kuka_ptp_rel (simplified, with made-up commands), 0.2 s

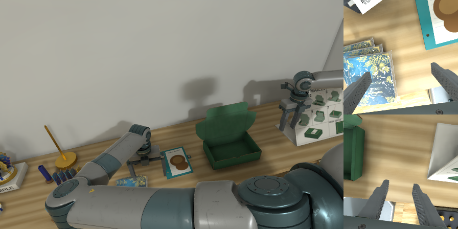R joints 84 49 -97 108 82 -80 60, 576 -268 942, 1 0 -100, -1 -100 0, 50. L joints 60 66 -76 103 75 -79 32, 537 447 872, 0 0 -100, -8 -100 0, 128. Torso joints 784. Base. Camera -53 408 1645, 79 -12 -60, -22 -97 -8

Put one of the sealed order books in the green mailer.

R: PTP_REL {A1 -0.06, A2 0.08, A3 0.01, A4 -0.03, A5 -0.03, A6 0.04, A7 -0.10}
L: PTP_REL {A1 -1.69, A2 4.25, A3 0.59, A4 -1.71, A5 1.86, A6 2.60, A7 -6.70}
L: GRIP(128.0)
